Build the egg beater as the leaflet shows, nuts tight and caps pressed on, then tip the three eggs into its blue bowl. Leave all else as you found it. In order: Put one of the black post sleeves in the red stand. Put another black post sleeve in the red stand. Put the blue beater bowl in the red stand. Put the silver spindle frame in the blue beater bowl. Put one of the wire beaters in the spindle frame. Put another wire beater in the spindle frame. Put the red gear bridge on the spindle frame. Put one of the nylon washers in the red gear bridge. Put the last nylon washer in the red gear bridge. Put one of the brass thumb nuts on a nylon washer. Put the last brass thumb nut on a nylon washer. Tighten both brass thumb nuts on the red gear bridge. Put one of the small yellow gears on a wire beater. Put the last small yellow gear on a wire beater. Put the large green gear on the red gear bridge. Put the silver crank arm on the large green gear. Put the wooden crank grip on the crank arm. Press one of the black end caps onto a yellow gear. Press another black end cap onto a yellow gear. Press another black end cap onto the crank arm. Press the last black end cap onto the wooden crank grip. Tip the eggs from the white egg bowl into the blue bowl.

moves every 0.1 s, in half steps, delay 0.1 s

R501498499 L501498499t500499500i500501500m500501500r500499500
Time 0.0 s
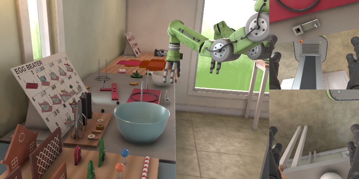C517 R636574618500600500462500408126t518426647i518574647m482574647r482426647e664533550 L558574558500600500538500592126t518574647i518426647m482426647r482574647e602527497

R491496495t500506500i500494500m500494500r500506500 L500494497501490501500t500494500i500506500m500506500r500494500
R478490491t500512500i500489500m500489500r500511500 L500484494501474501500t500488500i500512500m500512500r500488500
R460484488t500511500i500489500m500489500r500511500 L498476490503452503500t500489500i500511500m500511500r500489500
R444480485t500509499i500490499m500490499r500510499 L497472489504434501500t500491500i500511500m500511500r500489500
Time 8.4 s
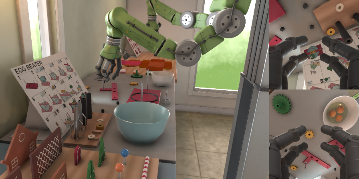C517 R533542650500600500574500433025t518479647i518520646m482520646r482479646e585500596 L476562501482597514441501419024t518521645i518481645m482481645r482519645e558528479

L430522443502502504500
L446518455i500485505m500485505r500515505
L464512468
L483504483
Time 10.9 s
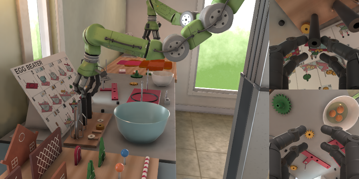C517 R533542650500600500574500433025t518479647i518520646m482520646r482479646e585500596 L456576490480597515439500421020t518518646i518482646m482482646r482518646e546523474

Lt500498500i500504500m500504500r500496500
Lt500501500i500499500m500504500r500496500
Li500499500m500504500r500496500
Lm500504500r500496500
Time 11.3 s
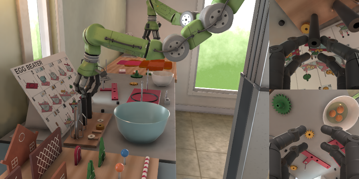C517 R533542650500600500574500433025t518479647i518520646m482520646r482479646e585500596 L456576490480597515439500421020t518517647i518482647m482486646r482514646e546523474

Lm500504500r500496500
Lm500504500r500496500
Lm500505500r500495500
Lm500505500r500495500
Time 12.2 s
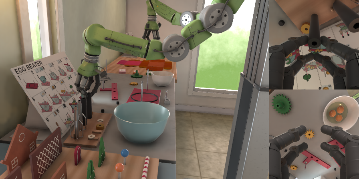C517 R533542650500600500574500433025t518479647i518520646m482520646r482479646e585500596 L456576490480597515439500421017t518516646i518484646m482494646r482506646e546523474

Lt500473486i500537478m500536474r500464474
L501496499t500472484i500540475m500538471r500462471
L501480499t500472484m500538471r500462471
L503464500
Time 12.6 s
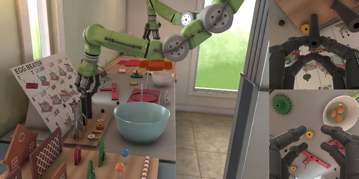C517 R533542650500600500574500433025t518479647i518520646m482520646r482479646e585500596 L456576490480597515439500421014t518514646i518485646m482495646r482505646e546523474

L510458504
L519458509t500473485
L542460525500502500500
L566458540499506499500
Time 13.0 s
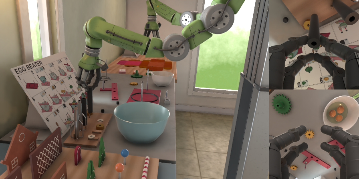C517 R533542650500600500574500433025t518479647i518520646m482520646r482479646e585500596 L458569491480597515439500421014t518514645i518485646m482495646r482505646e546523475

L585456555499518499500
L594450560501530499500
L598448564501540499500
L598446564500544497500
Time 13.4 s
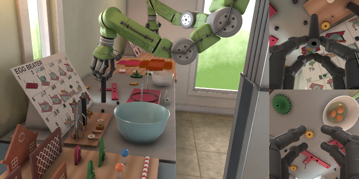C517 R533542650500600500574500433025t518479647i518520646m482520646r482479646e585500596 L473560501481597517431499428014t518514646i518485646m482495646r482505646e556527478

L597446563500546497500
L596446564501544499500
L594448563501536499500
L590452559500524497500
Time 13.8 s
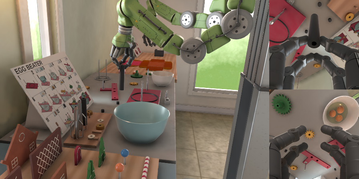C517 R533542650500600500574500433025t518479647i518520646m482520646r482479646e585500596 L493548515487597522412499453014t518514646i518485646m482495646r482505646e566526481

L573462547500514497500
L554472532
L529484515
hold
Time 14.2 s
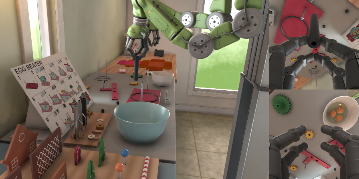C517 R533542650500600500574500433025t518479647i518520646m482520646r482479646e584500596 L509540525490597523407499463014t518514646i518485646m482495646r482505646e573521482

L501500499
R500498497
L506500500
L515500508
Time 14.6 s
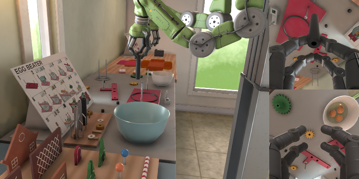C517 R533542650500600500574500433025t518479647i518520646m482520646r482479646e584500596 L510540526491597523407500463014t518514646i518485646m482495646r482505646e574520482

L526504516e514502502
Re499502501 L529506518e520498499
L526508516e517498499
Re499504501 L516508509e513500498
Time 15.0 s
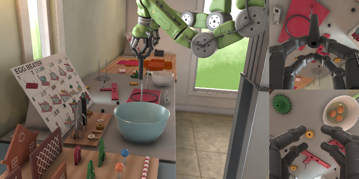C517 R533541650500600500574500433025t518479647i518520646m482520646r482479646e584500596 L514541529491597523407500463014t518514646i518485646m482495646r482505646e577521482

L507510501e506504500
L501510499e503502500
Re499502501 L500510497e504500498
L501508496e504500498
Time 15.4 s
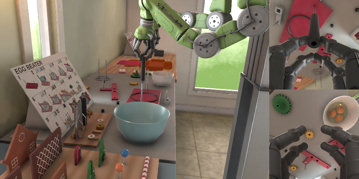C517 R533542650500600500574500433025t518479647i518520646m482520646r482479646e584500596 L515543530491597523407500463014t518514646i518485646m482495646r482505646e579521482

Re499504501 L503508497e505500497
hold
hold
hold
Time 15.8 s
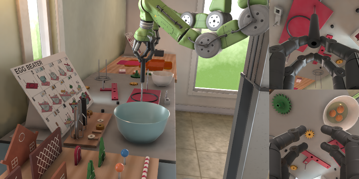C517 R533541650500600500574500433025t518479647i518520646m482520646r482479646e584501597 L515545530491597523407500463014t518514646i518485646m482495646r482505646e579521481

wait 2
L503500497
hold
L501498496
L501498496
hold
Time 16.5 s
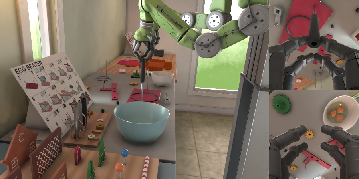C517 R533542650500600500574500433025t518479647i518520646m482520646r482479646e584501597 L515545530491597523407500463014t518514646i518485646m482495646r482505646e580521481

hold
L503510497
Re500494500 L503526497
L503542497
L501554499
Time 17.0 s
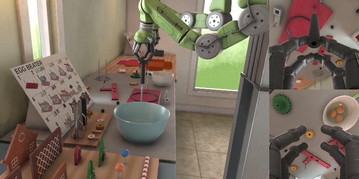C517 R533542650500600500574500433025t518479647i518520646m482520646r482479646e584500596 L515547530491597523407500463014t518514646i518485646m482495646r482505646e580522481

L503568497
L503576497
L501576496
L503570497
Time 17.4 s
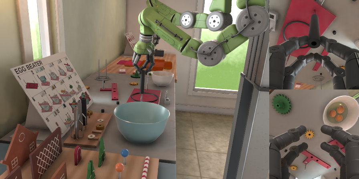C517 R533542650500600500574500433025t518479647i518520646m482520646r482479646e584500596 L515561530491597523407500463014t518514646i518485646m482495646r482505646e583529479

L503560497
L501546499
L503532497
L503518497
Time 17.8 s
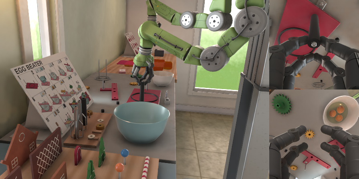C517 R533542650500600500574500433025t518479647i518520646m482520646r482479646e584500596 L515574530491597523407500463014t518514646i518485646m482495646r482505646e585533478

L503508497
hold
hold
hold
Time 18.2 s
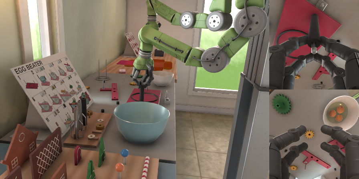C517 R533542650500600500574500433025t518479647i518520646m482520646r482479646e584500596 L515577530491597523407500463014t518514646i518485646m482495646r482505646e586534477

L501500499t500486494i500522490m500521488r500479488
Lt500501500i500501500m500501500r500499500
Li500499500m500499500r500501500
L501498496t500501500i500499500m500499500r500501500
L504484493t500501499i500498499m500499499r500501499
L504466487t500502499i500498499m500498499r500502499
L491454474t500509500i500492500m500488500r500512500
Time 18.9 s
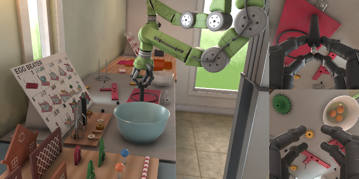C517 R533542650500600500574500433025t518479647i518520646m482520646r482479646e584500596 L516576530491597523407500463020t518517646i518482646m482493646r482507646e586533477

L476452457t500508501m500485501r500515501
L455458439t500504501i500496501
L436466421500498500500t500499501i500501501
L423474412497490497500
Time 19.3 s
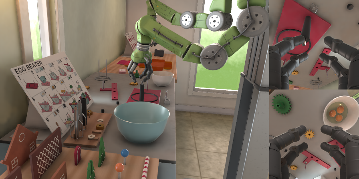C517 R533542650500600500574500433025t518479647i518520646m482520646r482479646e584500596 L511567522491597523407500463034t518525646i518475646m482480647r482520647e583531477

L419480414493482493500
L416486417488472489500
L413490420487466488500
L408500426485462489500
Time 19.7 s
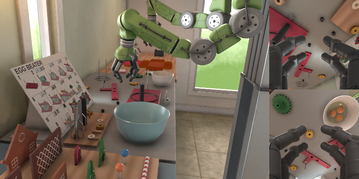C517 R533542650500600500574500433025t518479647i518520646m482520646r482479646e584500596 L494563504493598519412503452030t518523647i518477647m482477647r482523647e570525477

L404508430482460490500
L404516433483460492500
L406520432484464494500
L411522431487474496500
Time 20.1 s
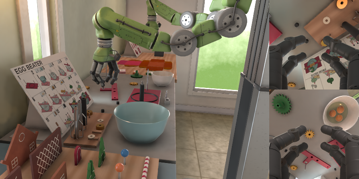C517 R533542650500600500574500433025t518479647i518520646m482520646r482479646e584500596 L474564489498600507429503430030t518523647i518477647m482477647r482523647e550518476

L418518435492484500500
L436514448496492502500
L457510464
L479504481
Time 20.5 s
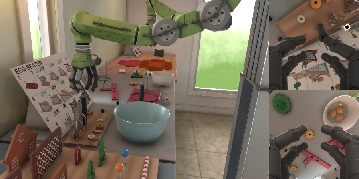C517 R532542650500600500574500433025t518479647i518520646m482520646r482479646e585500596 L457568476501600500439501421030t518523647i518477647m482477647r482523647e534508473

hold
hold
hold
L503500500
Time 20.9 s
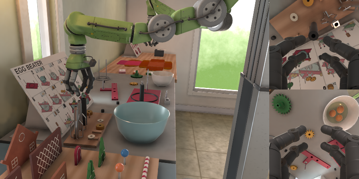C517 R533541650500600500574500433025t518479647i518520646m482520646r482479646e585500596 L454569473500600500439500421030t518523647i518477647m482477647r482523647e531506472

hold
L503502500
hold
L503500500
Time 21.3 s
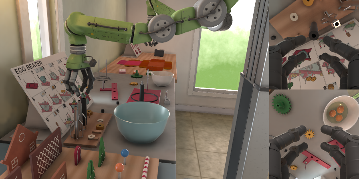C517 R533542650500600500574500433025t518479647i518520646m482520646r482479646e584500596 L454569473500600500439500421030t518523647i518477647m482477647r482523647e532506472

hold
hold
L503508500
L503520500
L503528500
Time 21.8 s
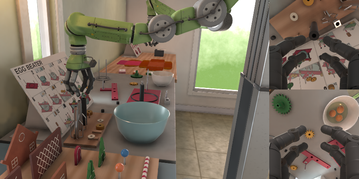C517 R533541650500600500574500433025t518479647i518520646m482520646r482479646e585500596 L454570474500600500439500421030t518523647i518477647m482477647r482523647e531506472

L503528500
L501522499
L503516500
L503508500
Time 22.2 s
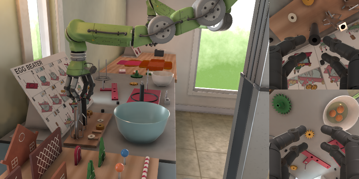C517 R533542650500600500574500433025t518479647i518520646m482520646r482479646e585500596 L454576474500600500439500421030t518523647i518477647m482477647r482523647e531507472

L504506498
hold
hold
hold
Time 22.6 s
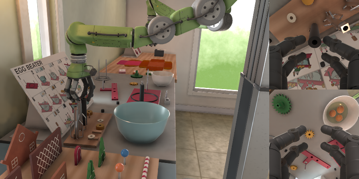C517 R533542650500600500574500433025t518479647i518520646m482520646r482479646e585500596 L454578474500600500439500421030t518523647i518477647m482477647r482523647e531508472

hold
hold
L504496498
hold
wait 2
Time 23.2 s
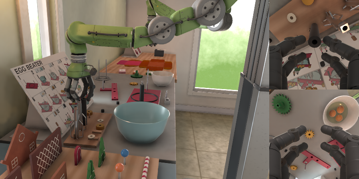C517 R533541650500600500574500433025t518479647i518520646m482520646r482479646e585500596 L454577474500600500439500421030t518523647i518477647m482477647r482523647e531508472

Lt500495500i500506500m500506500r500494500
hold
Lt500495500i500506500m500506500r500494500
Lt500495500i500506500m500506500r500494500
Lt500499500i500501500m500506500r500494500
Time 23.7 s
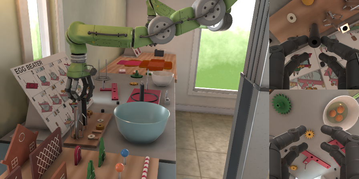C517 R533542650500600500574500433025t518479647i518520646m482520646r482479646e585500596 L454577474500600500439500421020t518518647i518482647m482483647r482517647e531508472

Lm500506500r500494500
Lm500506500r500494500
Li500501499m500506499r500494499
Lm500506499r500494499
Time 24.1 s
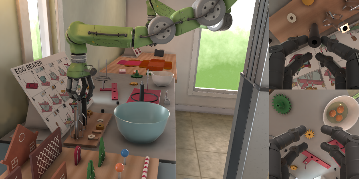C517 R533542650500600500574500433025t518479647i518520646m482520646r482479646e585500596 L454577474500600500439500421020t518518647i518482647m482490647r482510647e531508472

Lt500493498i500510497m500508497r500492497
Lt500482492i500526488m500522487r500478487
Lt500472485i500539477m500534476r500466476
L501488499t500470483i500541473m500536472r500464472
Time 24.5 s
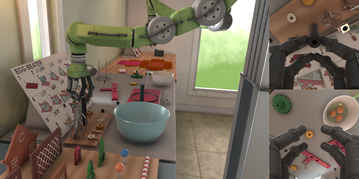C517 R533542650500600500574500433025t518479647i518520646m482520646r482479646e585500596 L454577474500600500439500421016t518516646i518485646m482495645r482505645e531508472

L503472500i500540474m500536473r500464473
L504462501m500535474r500465474
L507460507t500472485
L518462522500504500500
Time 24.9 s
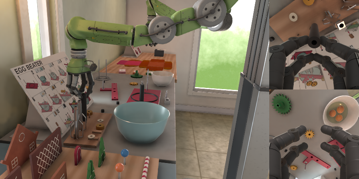C517 R533542650500600500574500433025t518479647i518520646m482520646r482479646e585500596 L454572474500600500439500421014t519515646i518485646m482495645r482505645e532507472

L534466543500510500500
L548468567500516500500
L557464586500520500500
L562462596501524499500
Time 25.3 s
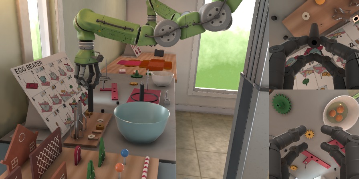C517 R533541649500600500574500433025t518479647i518520646m482520646r482479646e585500596 L461565485499600500433499426014t519515646i518485646m482495645r482505645e537510476

L562460598501528499500
L562460598500530497500
L561460600500532497500
L557458602501534499500
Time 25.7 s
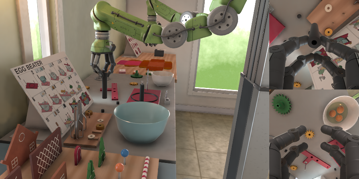C517 R533542650500600500574500433025t518479647i518520646m482520646r482479646e584500596 L474557505499600500420499441014t519515646i518485646m482495645r482505645e546512484

L552458600501534499500
L550456601500534500500
L548456602500534500500
L547456604501534499500
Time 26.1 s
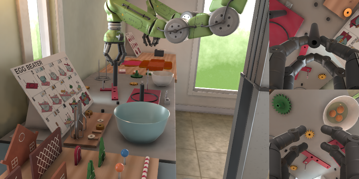C517 R533542650500600500574500433025t518479647i518520646m482520646r482479646e584500596 L484548527499600500408499462014t519515646i518485646m482495645r482505645e551509493

L546458605501534499500
L544462604501534499500
L548466605501532499500
L553472603500530500500
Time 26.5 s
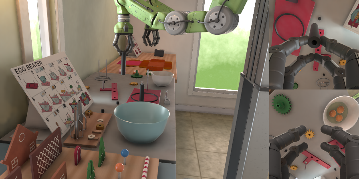C517 R533542650500600500574500433025t518479647i518520646m482520646r482479646e584500596 L493540549500600500401500486014t519515646i518485646m482495645r482505645e552502503

L558480603500528500500
Re499502501 L562488601503526500500e517476556
L567494600503524500500
L569498597501520501500
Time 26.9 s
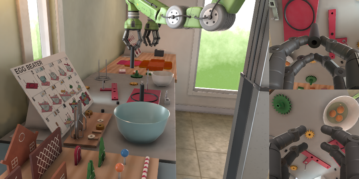C517 R533542650500600500574500433025t518479647i518520646m482520646r482479646e584500596 L505537571500600500400500506014t519515646i518485646m482495645r482505645e555496515

L571502595501514501500
L572506594
L572510588503502500500
L561512573
